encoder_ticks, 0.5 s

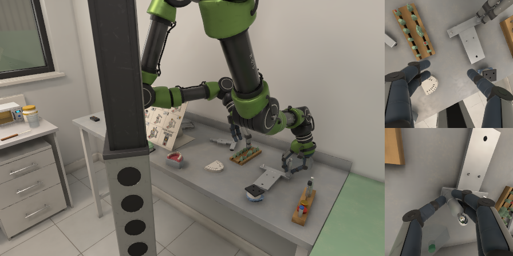R joints -32 24 54 -24 -71 -104, 523 49 49, -21 16 -96, -77 58 27, 11, tips 0 -14 145, 12 13 146, -12 16 147. L joints 4 -28 123 45 -82 85, 345 149 151, 25 -7 -97, 8 -99 9, 69, tips 0 44 145, 12 -43 147, -12 -43 147. Torso joints 826. Base. Camera -89 -716 639, 22 88 -41, 97 -24 0
1681,2321,2665,1771,1246,861,11,0,-14,145,12,13,146,-12,16,147,2090,1729,3447,2564,1117,3013,69,0,44,145,12,-43,147,-12,-43,147,826,0,0,2048

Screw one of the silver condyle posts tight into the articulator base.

1683,2340,2635,1863,957,1580,0,0,-4,141,12,7,144,-12,5,144,2090,1730,3446,2563,1117,3013,70,0,44,145,12,-43,146,-12,-43,146,826,0,0,2048
